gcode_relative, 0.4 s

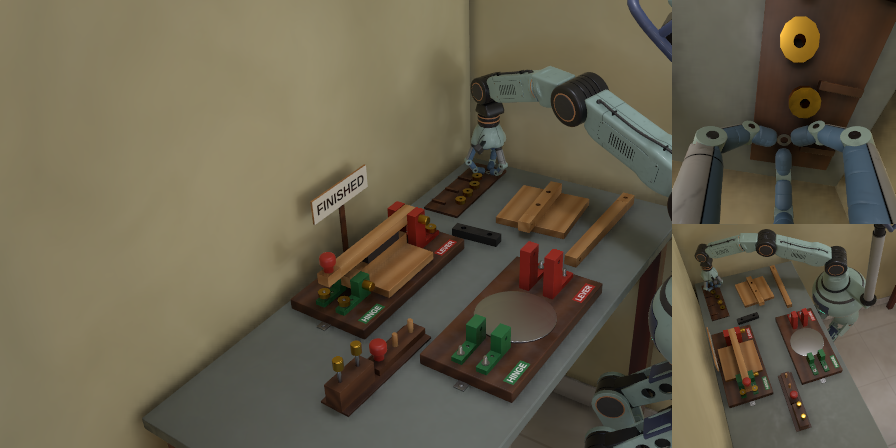R 511 -424 10, 0 1 -100, 83 -56 -1, 18, tips 0 -17 132, 15 9 133, -15 8 132. Base. Camera 45 1612 1150, 36 -77 -52, -92 -37 -9

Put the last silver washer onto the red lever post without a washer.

G91 G1 X-0.3 Y0.2 Z-3.1 A0.0 B0.0 C0.0 S11.7
M100 (thumb) 0.0 5.0 0.0
M100 (index) -4.0 -3.0 -0.3
M100 (middle) 4.1 -2.2 -0.1
